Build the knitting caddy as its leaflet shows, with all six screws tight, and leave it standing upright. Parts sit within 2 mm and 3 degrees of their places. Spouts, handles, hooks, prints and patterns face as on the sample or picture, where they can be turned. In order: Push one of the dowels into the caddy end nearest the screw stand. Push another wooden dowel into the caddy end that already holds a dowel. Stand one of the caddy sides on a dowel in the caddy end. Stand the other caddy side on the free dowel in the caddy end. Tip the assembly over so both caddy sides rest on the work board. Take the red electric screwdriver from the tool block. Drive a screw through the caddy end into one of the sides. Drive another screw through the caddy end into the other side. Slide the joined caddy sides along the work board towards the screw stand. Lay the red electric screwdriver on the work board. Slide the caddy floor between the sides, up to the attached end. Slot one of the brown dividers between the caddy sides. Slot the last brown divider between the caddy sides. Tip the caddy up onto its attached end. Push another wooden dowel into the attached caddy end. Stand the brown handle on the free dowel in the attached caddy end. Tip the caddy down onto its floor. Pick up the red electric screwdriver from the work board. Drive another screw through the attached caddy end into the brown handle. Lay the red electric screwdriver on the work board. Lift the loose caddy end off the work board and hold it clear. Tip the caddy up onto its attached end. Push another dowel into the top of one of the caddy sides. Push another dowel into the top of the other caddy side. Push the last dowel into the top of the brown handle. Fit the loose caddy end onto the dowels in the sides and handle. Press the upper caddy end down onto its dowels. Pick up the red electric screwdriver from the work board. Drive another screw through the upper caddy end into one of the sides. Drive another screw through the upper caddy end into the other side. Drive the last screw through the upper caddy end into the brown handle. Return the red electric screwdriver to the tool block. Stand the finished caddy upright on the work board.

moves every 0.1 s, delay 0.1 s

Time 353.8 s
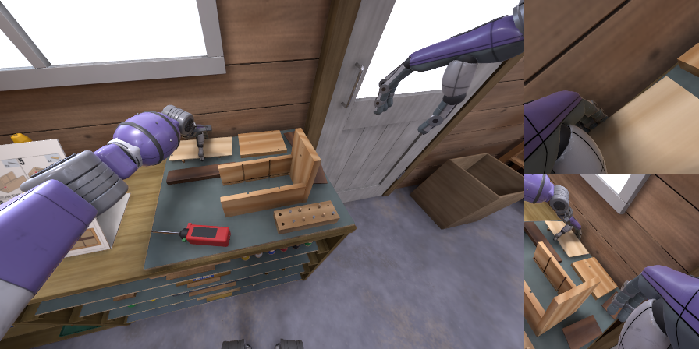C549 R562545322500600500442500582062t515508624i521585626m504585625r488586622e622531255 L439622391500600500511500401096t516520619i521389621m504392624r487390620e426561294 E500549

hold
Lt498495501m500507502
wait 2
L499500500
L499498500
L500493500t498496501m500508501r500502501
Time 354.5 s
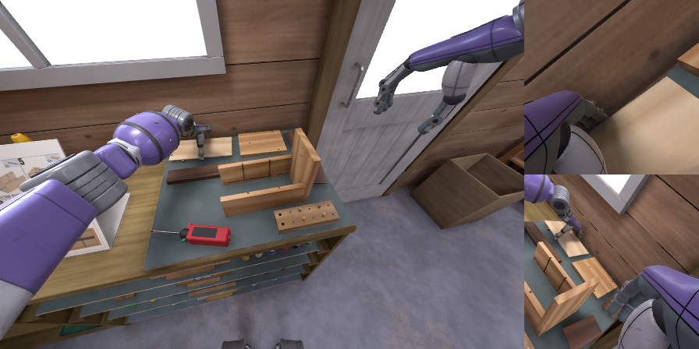C549 R562545322500600500442500582062t515508624i521585626m504585625r488586622e622531255 L439622391500600500511500401096t516520619i521389621m504392625r487390620e426561294 E500549

L500489499
L497488495
L493490490
L484493479500499500500
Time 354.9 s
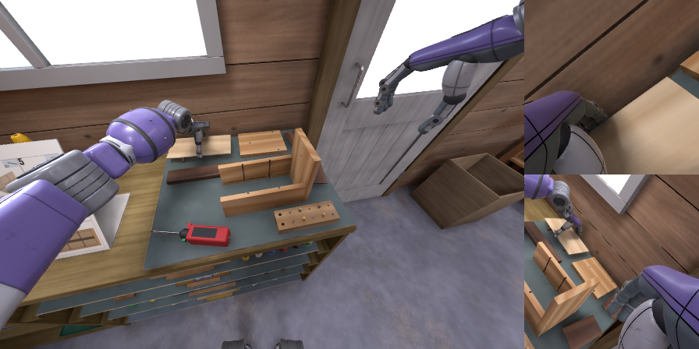C549 R562545322500600500442500582062t515508624i521585626m504585625r488586622e622531255 L438618388500600500511500401096t515520619i521389621m504392625r487390620e421560292 E500549

L477496469
L471498461
L468499456499499500500
L467500455e457495461
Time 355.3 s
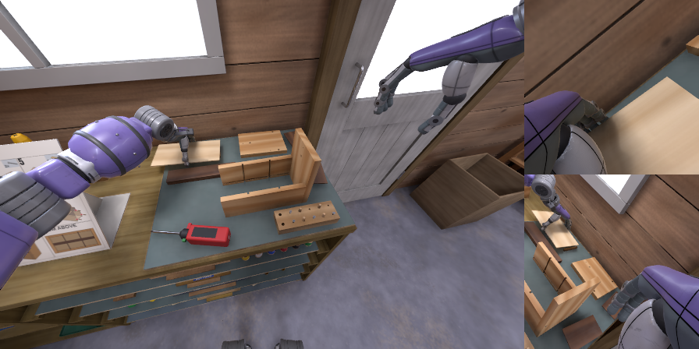C549 R562545322500600500442500582062t515508624i521585626m504585625r488586622e622531255 L426616373499600500512501401096t515520618i521389621m504392625r487390620e402562278 E500549

L469500455e461490461
L472500456499499500500e466488461
L478500459e472488464
L491500464e480490471
